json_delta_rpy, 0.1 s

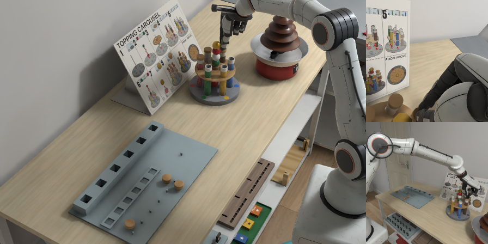R 634 -479 187, 13 7 -99, 45 -89 -1, 0, tips 21 56 177, 24 75 179, 9 62 105, -14 57 94, -30 55 84. Base. Camera 114 1178 1290, 29 -70 -66, -92 -39 0

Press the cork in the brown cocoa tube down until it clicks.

{"arm": {"position": {"x": -0.2, "y": -0.1, "z": -1.9}, "thumb": {"thumb_x": -1.0, "thumb_y": 0.3, "thumb_z": -0.1}, "middle": {"middle_x": 0.3, "middle_y": 0.0, "middle_z": -3.8}, "ring": {"ring_x": 0.1, "ring_y": 1.0, "ring_z": -3.8}, "little": {"little_x": 0.0, "little_y": 0.0, "little_z": -2.0}}}
